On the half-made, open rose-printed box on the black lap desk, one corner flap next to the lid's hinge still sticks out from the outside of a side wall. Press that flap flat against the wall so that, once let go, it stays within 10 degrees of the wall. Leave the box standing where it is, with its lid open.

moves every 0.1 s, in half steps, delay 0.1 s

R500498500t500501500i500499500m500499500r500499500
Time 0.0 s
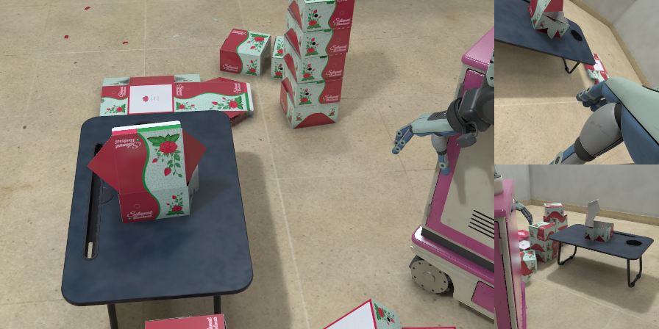C541 R583703491501600500421500561081t513490603i518589604m503590605r489590602l476588586e602552469

R487500505498496500500t500509501i500491501m500491500r500491500l500493504
R463502514496490500500t500511501i500486501m500488500r500488500l500491504
R436504525494482501500t500514501i500487501m500488500r500489500l501491504
R413506532492476503500t500512500i500488500m500488500r500488500l501492503
R401506537492474503500t500512500i500490500m500488500r500488500l500490502
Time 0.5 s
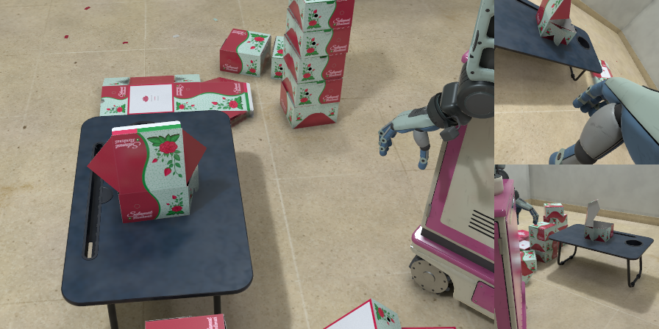C541 R573704495501600497415502553060t513503605i518574606m503577605r490577602l477578590e596553473

R398506539490472503500t500506500i500498500m500498500r500493500l500493501
R397508537490472503500t501521497i500490499m500494499r500495500l500494500
R397508537490472501500t500504500i500497500m500498500r500498500
R399506537490472501500t501518496i500488498m500492499
R398506539490472503500t500492501i500503500m500499500
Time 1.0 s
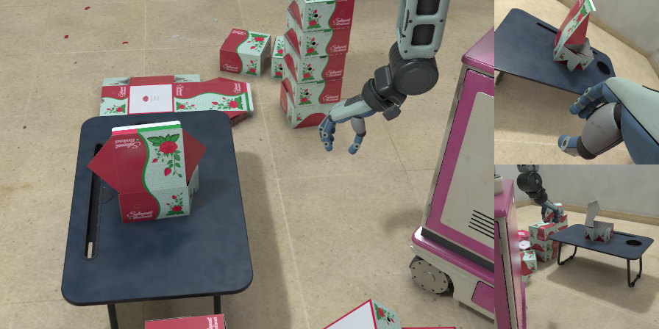C541 R545706504501599489405504529033t513520604i518563605m503567605r490567602l477568592e576555496

R399508535490472503500
R399506537490472503500
R399506537490472501500
R399506535490472501500
R397508537490472503500
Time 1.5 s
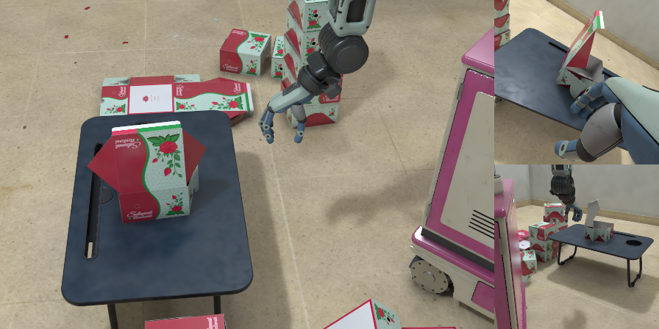C541 R517709514504598481400505503040t513513605i518566605m503566605r490566602l477568592e561559526

R395506537490472503500
R399506535490474501500
R397506535490472501500
R407506534490474501500
R421506529492478503500
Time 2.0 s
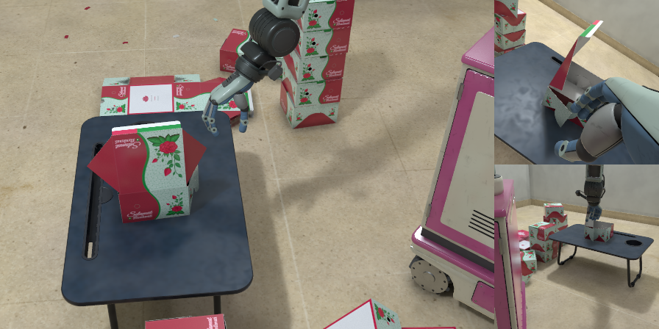C541 R490712523509596474403503477040t513513605i518566605m503566605r490566602l477568592e554573564

R436504523494484503500
R452502517494488503500
R471498511496492500500
hold
R500496498
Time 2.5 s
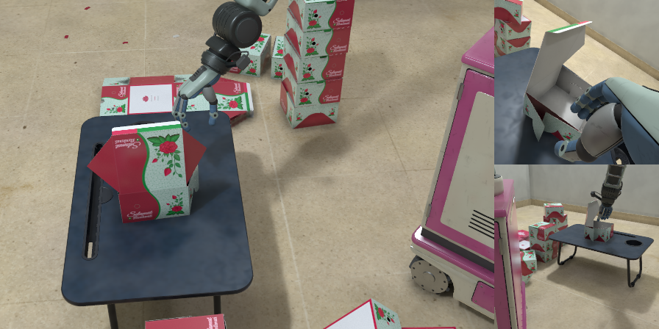C541 R476713528511595471406501465041t513513605i518566605m503566605r490566602l477568592e557597595

hold
hold
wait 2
R502496496
R501496494
hold
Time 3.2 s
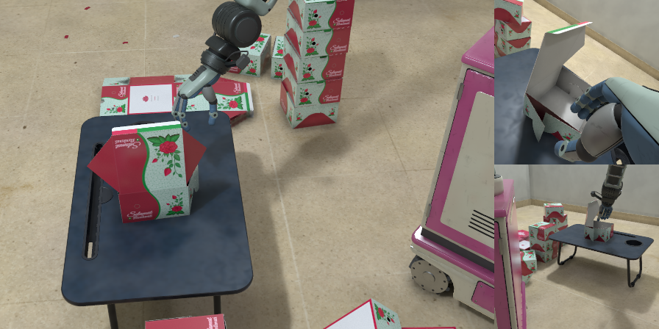C541 R476712528511595471406500465041t513513605i518566605m503566605r490566602l477568592e558597596

hold
hold
R490508483494500499500
R476522466488500497500
R473542453483498494500
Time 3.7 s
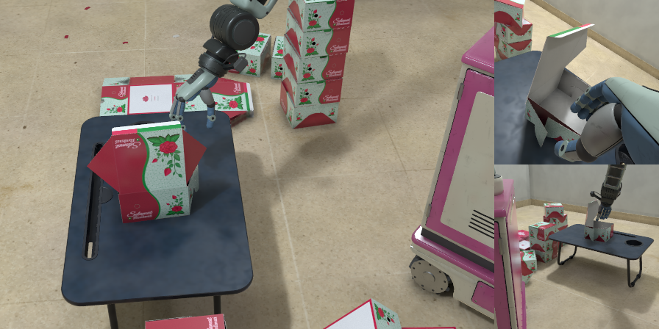C541 R475714525512594468406500465041t513513605i518566605m503566605r490566602l477568592e558600596

R474552444481498492500
R484560449479500494500
R496560458481500496500
R505552469490500497500
R507542473t500505500i500496500m500496500r500496500l500496500
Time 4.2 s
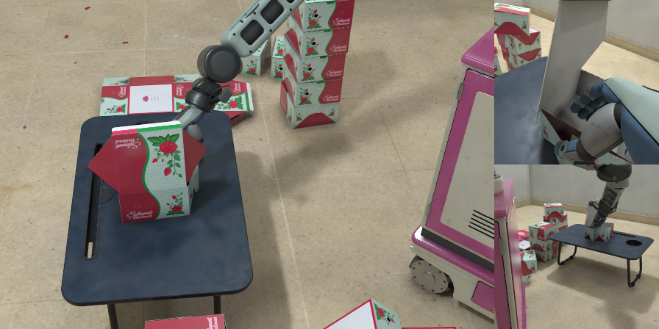C541 R470729512518587454407500464041t513513605i518566605m503566605r490566602l477568592e561635595

R506528481i500495500r500495500l500495500e504530481
R507520487t500505500i500495500m500496500r500495500l500495500e505524487
R503508494t500505500i500495500m500496500r500495500l500495500
Rm500496500r500496500
Rt500503499i500499500m500499500
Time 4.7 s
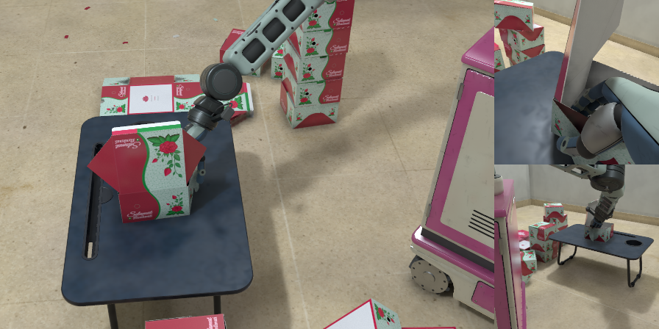C541 R471735508518586453407500464028t513519605i518559605m503560605r490560602l477561592e563643591

Rt500508498i500496499m500498500
Rt500502500i500499500m500500501
Rt500506499i500496500m500498500
Rt499497501i500501501m500499500
R500496504i500501500
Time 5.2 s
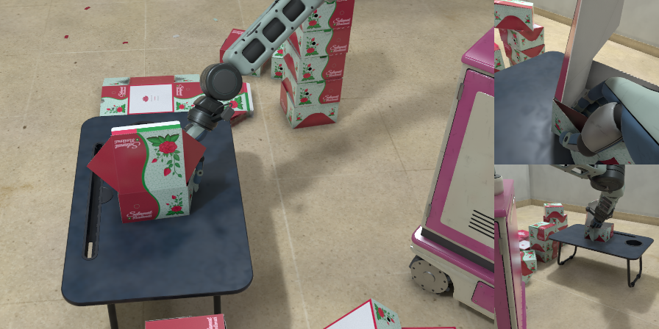C541 R471735508518586453407500464019t513525604i518556605m503558605r490558602l477560592e563643591

Ri500502500
Rt500498500i500501500
hold
hold
R498498500t500505500i500495500m500495500r500495500l500495500
R496498498
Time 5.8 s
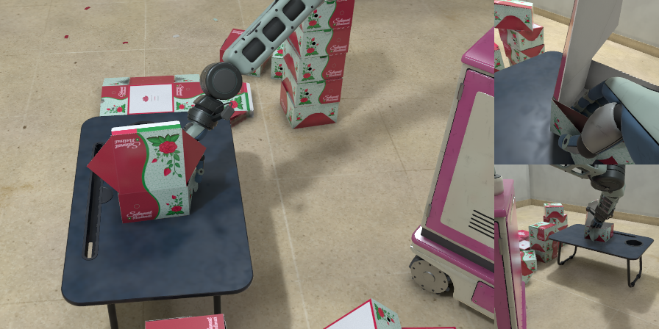C541 R471735509518587453407500464024t512522604i518558605m503558605r490558602l477560592e563643591

R494498499i500494500m500495500r500494500l500495500
R494496499t500504500i500494500m500495500r500494500l500495500
R494496499t500504500i500494500m500495500r500494500l500495500
R496496498t500504500i500494500m500495500r500494500l500495500
R496498500t500505500i500493500m500495500r500494500l500495500
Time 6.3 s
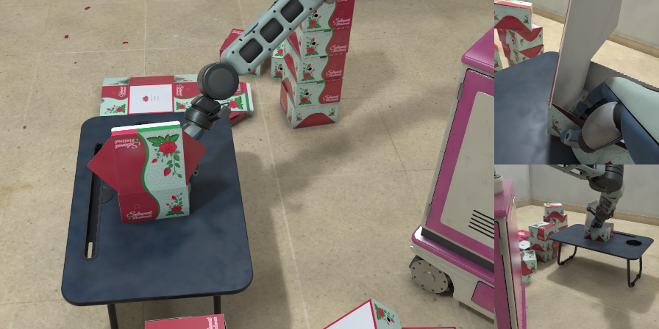C541 R470735508518586453407500464009t513528605i518549606m503549605r490548602l477551592e563644589

R496498500t500500499i500498499m500495500r500495500l500495500
Rt500499500m500495500l500495500
R500498498t500506498i500495498m500500499r500495500l500494500
Rt501512497i499492498m500500499r500499500l501498500
Rt502516495i499490497m500499498r500497499l501497500
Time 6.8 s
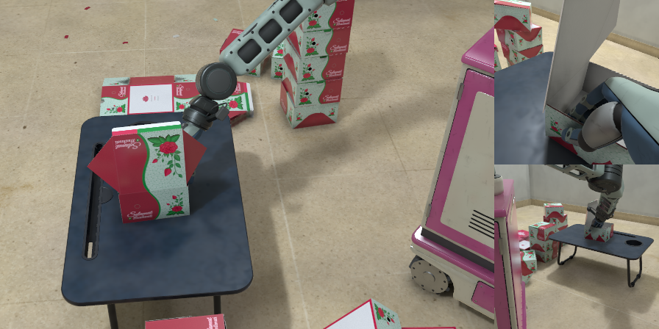C541 R469735508518587453407500464001t513531604i518544605m503544605r489541603l476543592e562645588

hold
Ri499489496m500498499r501496498l500498500
Rt501513495
hold
Rt501510496i500492497r500498499
R500496500t500504499i500497499m500499500r500499500
R502494500t500499500i500501500m500501500r500501500l500501500
Rt500498500i500503500m500503500r500503500l500503500
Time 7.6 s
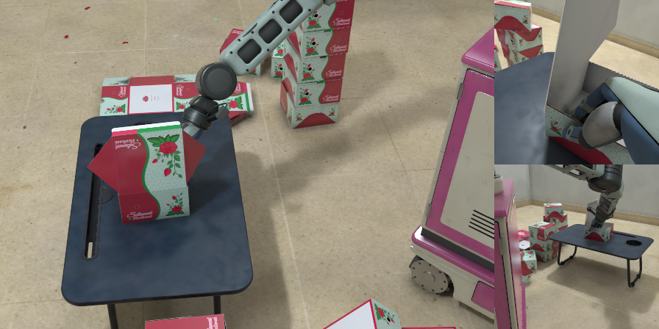C541 R469735508518586453407500464000t513531604i517544606m503543604r489541602l477541592e562645588

R502492502t500497500i500504500m500504500r500504500l499504500
R499482508502500502500t500497500i500504500m500505500r500505500l500504500
R498470516506500501500t500489500i500514500m500512501r500514500l500518500
R499456526508500503500t500481500i500520499m500520501r500523500l500524500
R504446538511500505500t500475500i500526499m500522501r500526500l500527499
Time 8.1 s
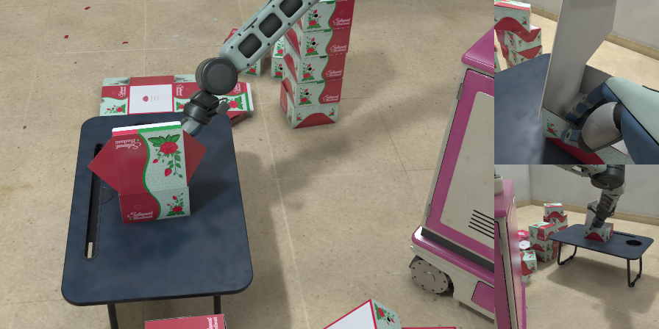C541 R469731510517587455407500464012t512526604i517551606m503550604r489548602l476548592e561640590

R511440549513498505500t500483500m500517501l500519498
R518438552513498505500m500511500r500511499l501511498
R522440558513500505500l501504499
R526446558513500505500
R526454552513500505500
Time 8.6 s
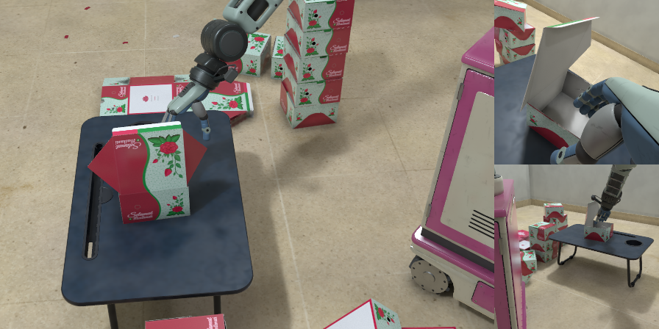C541 R472717523513593465407500464061t512503605i517576605m503575606r489576602l477578591e560614600

R522464540510500503500
R512480521
R505492508
hold
hold
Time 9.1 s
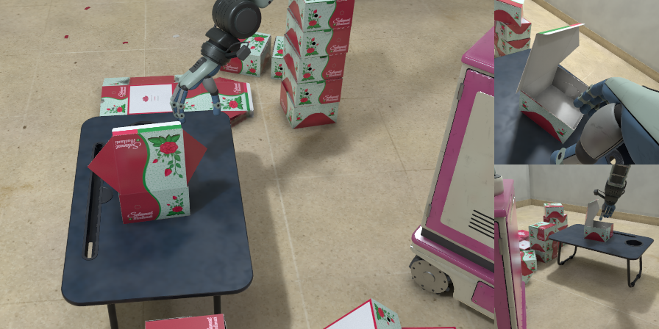C541 R476710532511595471407500464061t512503605i517577605m503576605r489576602l477578591e560598602

hold
hold
hold
R500498496
hold
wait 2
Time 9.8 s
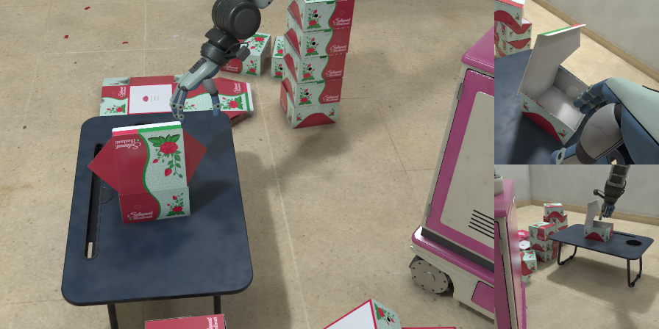C541 R476710532511595471407500464061t512503605i517577605m503576605r489576602l477578591e560598601

hold
hold
hold
hold
hold
